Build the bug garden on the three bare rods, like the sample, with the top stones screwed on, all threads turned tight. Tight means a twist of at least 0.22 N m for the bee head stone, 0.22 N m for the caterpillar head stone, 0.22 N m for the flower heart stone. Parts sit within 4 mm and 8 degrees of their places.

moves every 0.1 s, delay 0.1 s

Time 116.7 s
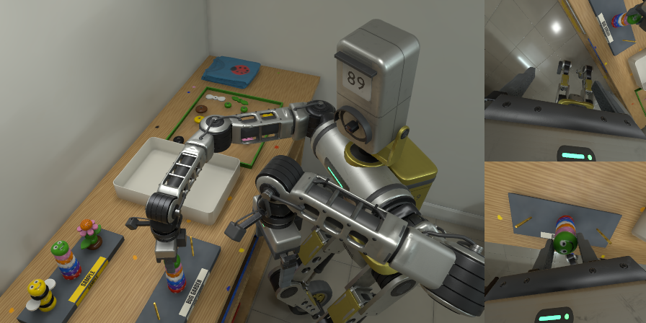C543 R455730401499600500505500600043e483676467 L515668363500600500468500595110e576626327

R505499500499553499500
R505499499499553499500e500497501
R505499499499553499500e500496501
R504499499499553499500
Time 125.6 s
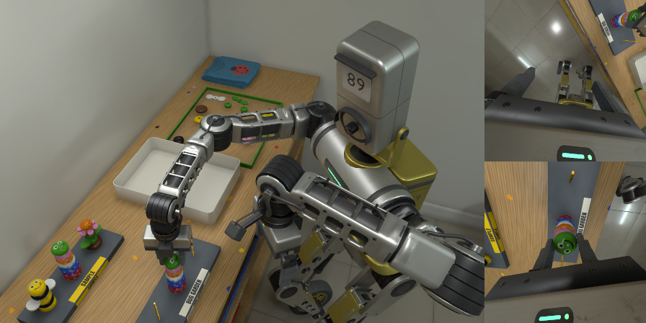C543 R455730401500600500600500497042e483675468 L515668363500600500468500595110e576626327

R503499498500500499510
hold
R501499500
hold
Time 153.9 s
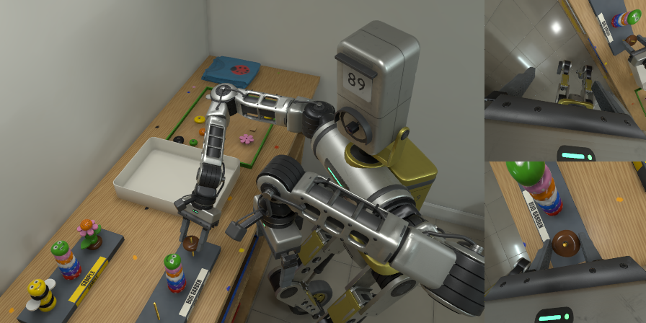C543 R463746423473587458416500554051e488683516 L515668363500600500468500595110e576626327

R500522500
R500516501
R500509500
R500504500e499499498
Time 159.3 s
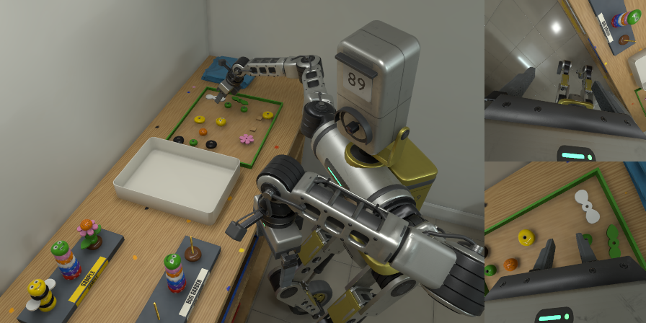C543 R480748615459587529558500582041e560681559 L515668363500600500468500595110e576626327

R511517519500505500500
R504515508
R501509502
R501504500
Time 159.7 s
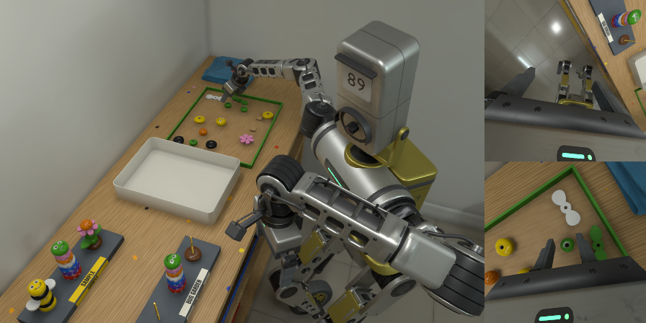C543 R485754622461587531563501578041e557684559 L515668363500600500468500595110e576626327

R500501500
hold
hold
R501505499
R501510498
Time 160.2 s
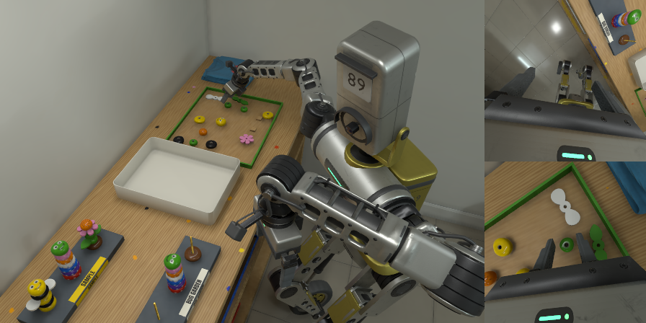C543 R485755622461587531563500578041e556684559 L515668363500600500468500595110e576626327

R500513498
R500514499
R500511500
R501507500
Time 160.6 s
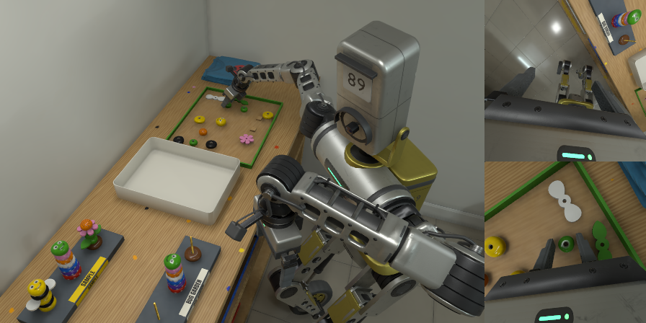C543 R485761622461587531563500578041e555685559 L515668363500600500468500595110e576626327

R501504500
R500501500
hold
R500500500500500499492
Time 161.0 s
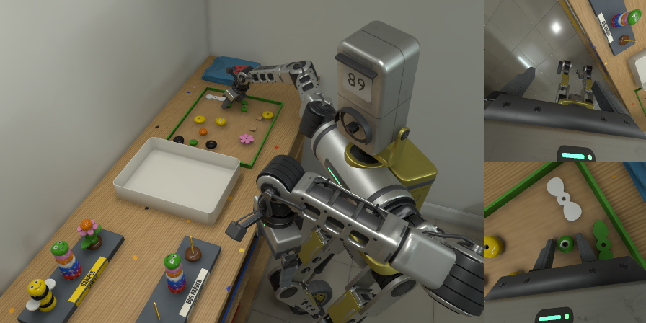C543 R485762622461587531563501578041e555686559 L515668363500600500468500595110e576626327

hold
R500500500500500500492
hold
hold
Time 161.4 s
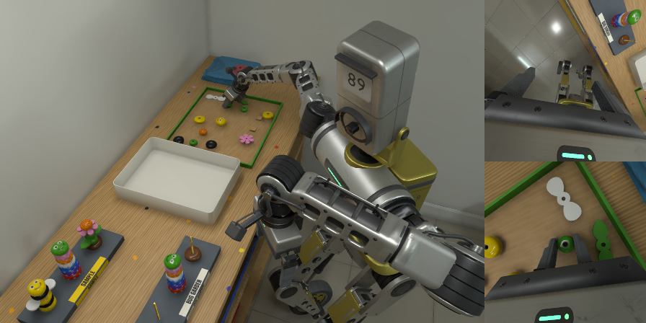C543 R485762622461587531563500578031e554686559 L515668363500600500468500595110e576626327

hold
R500493499500500500492
R499485497
R491481487500497500500e509492500
R482480474500493500500e510493500
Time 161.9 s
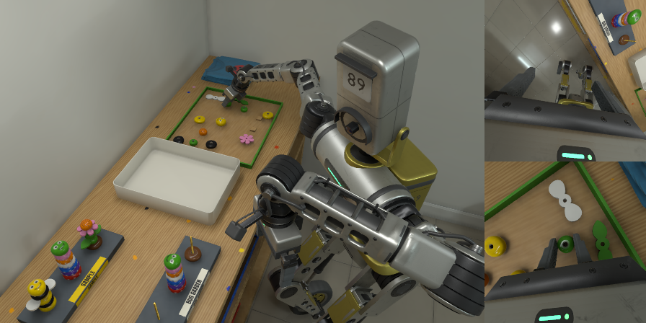C543 R485759621461587531563500578031e556684559 L515668363500600500468500595110e576626327

R475483463500491500500
R472488457500490500500
R471491455500489500500
R472491454500489500500
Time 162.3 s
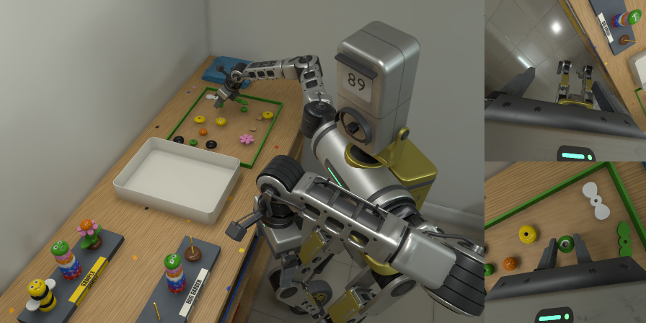C543 R475752606458587526553500585031e558680559 L515668363500600500468500595110e576626327

R474491453500489500500e495498500
R475491452500488500500e495501500
R476491451499488501500
R478492450499489500500
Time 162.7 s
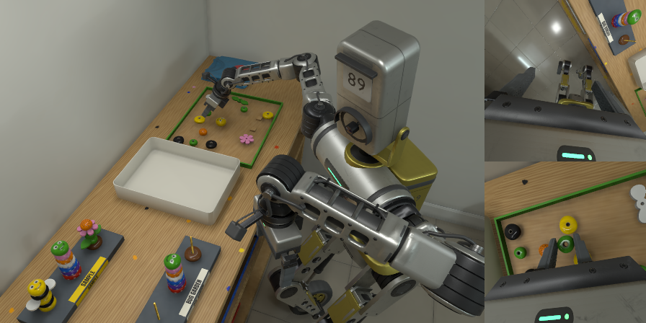C543 R464748586454587519537499593031e556679559 L515668363500600500468500595110e576626327

R480492450500489500500
R481492450500489500500
R483492449500489500500
R485492448500489500500
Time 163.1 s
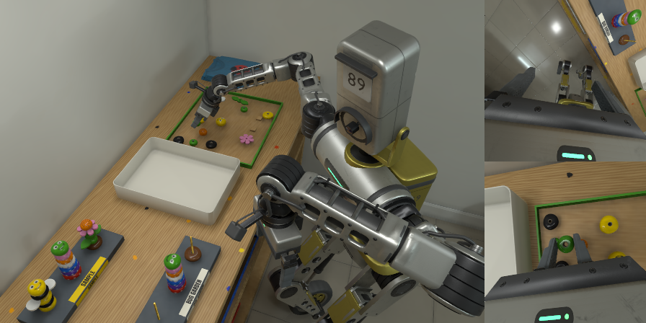C543 R454744564451587511521500598031e551678559 L515668363500600500468500595110e576626327

R488492447499488500500e486502499
R491493447499488500500e486503497
R492493447500489500500e483502497
R493493446500489500500e481500497
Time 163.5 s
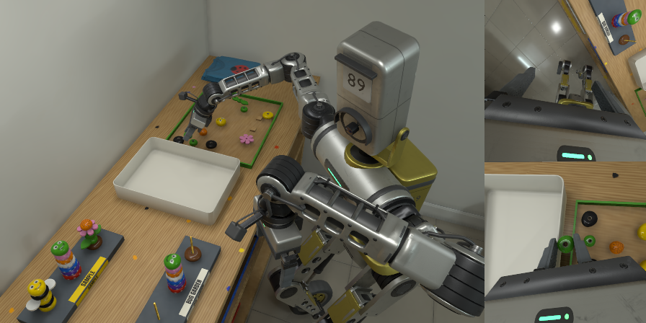C543 R449741540450587502504500600031e545678558 L515668363500600500468500595110e576627327

R495494446500488500500e479500495
R497494446500488500500e478501495
R499494446500488500500
R500493446499488500500
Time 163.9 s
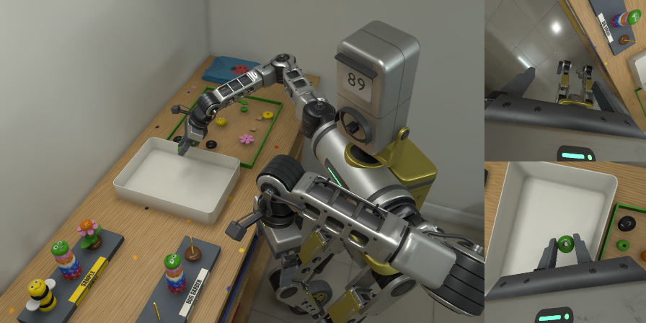C543 R447738517450587494486499599031e535679556 L515668363500600500468500595110e576626327

R502493446499488500500
R504494446500488500500
R506493446500488500500
R509493446500487500500
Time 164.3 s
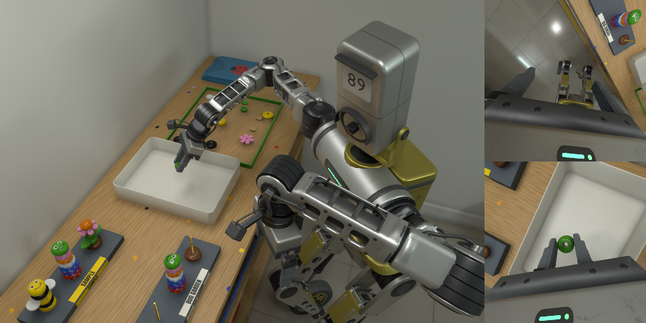C543 R448735493452587484469500595031e524679552 L515668363500600500468500595110e576626327

R511493447500487500500e471496484
R512493447499487500500e470496481
R514493448499487500500e472497479
R516494449500487500500e473498477
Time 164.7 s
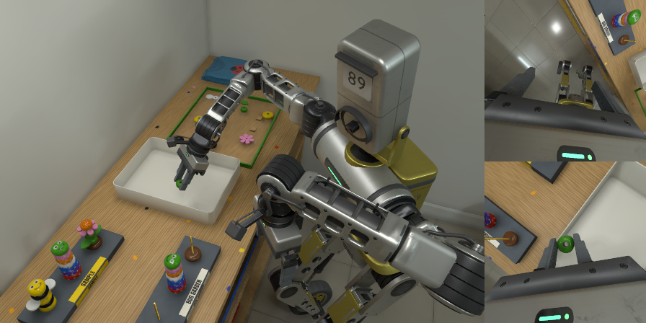C543 R452732469456586475451500587031e512678545 L515668363500600500468500595110e576626327

R518492449500487500500e472497474
R520493449500486500500e473496472
R522494450500486500500e474496470
R522495453499487500500e477495469
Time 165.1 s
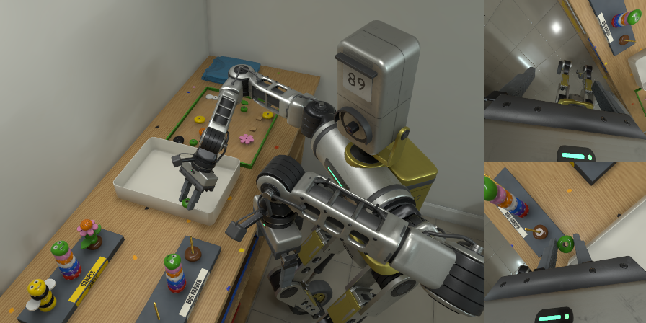C543 R460729446462587467434499575031e499676534 L515668363500600500468500595110e576626327

R517499463499489500500e483498476
R511503475500493500500
R505505488500496499500
R502506497
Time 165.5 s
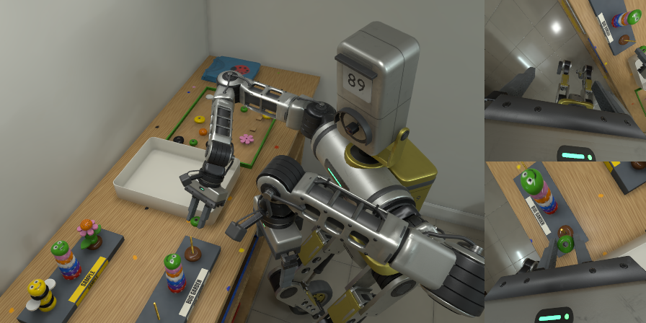C543 R468729430468587462423500564031e491676523 L515668363500600500468500595110e576627327

hold
R499502501
hold
R500500500
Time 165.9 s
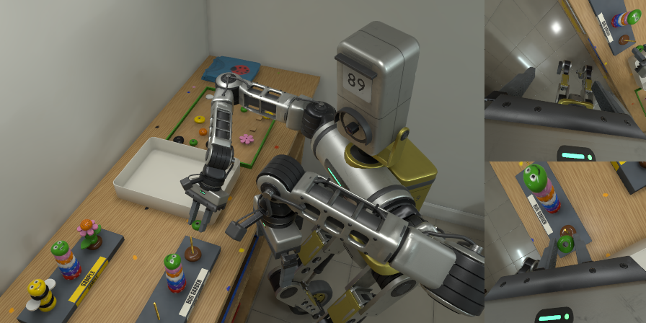C543 R468730429469587461422500563031e491676522 L515668363500600500468500595110e576626327

hold
hold
R497500497
R494501493
R492502490
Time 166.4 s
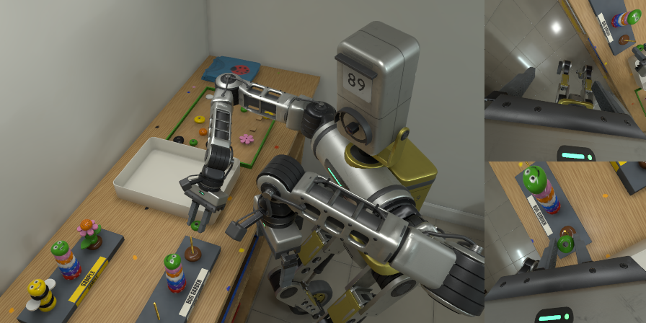C543 R467730428469587461422500563031e491676522 L515668363500600500468500595110e576626327

R491503489
R492504491
R494505494
R497505497
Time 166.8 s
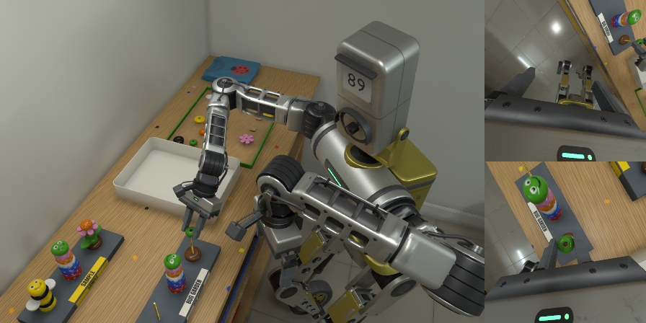C543 R464732424469587461422500563031e488677517 L515668363500600500468500595110e576626327

R499504498
R500504500
R500504500
R500505500
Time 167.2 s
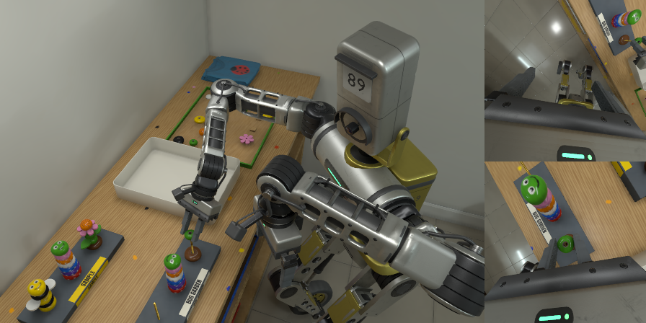C543 R463734424469587461422500563031e488678516 L515668363500600500468500595110e576626327

R500506500
R500513500
R500520500
R500528500
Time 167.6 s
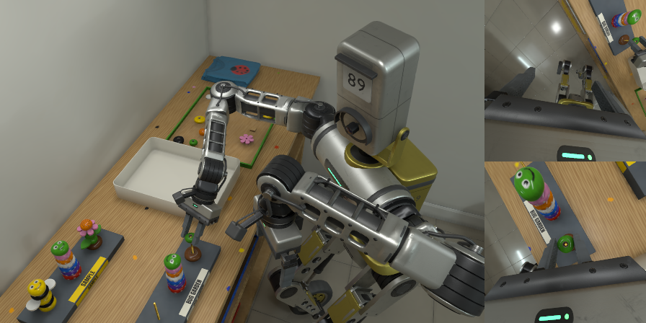C543 R463738423469587461422500563031e488680516 L515668363500600500468500595110e576626327

R500532500
R500527500e500511498
R500519500e500506499
R500511500e500504499
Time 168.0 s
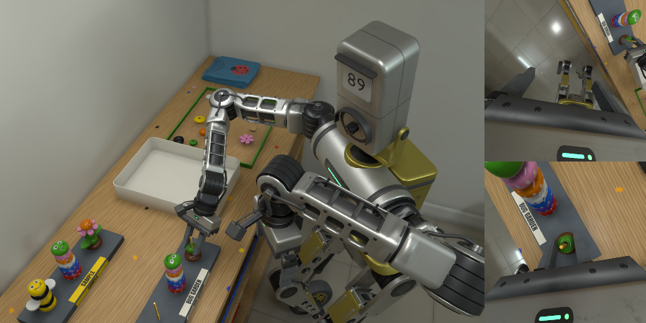C543 R463750423469587461422500563031e488686515 L515668363500600500468500595110e576626327

Re500502500
R500501501
hold
hold
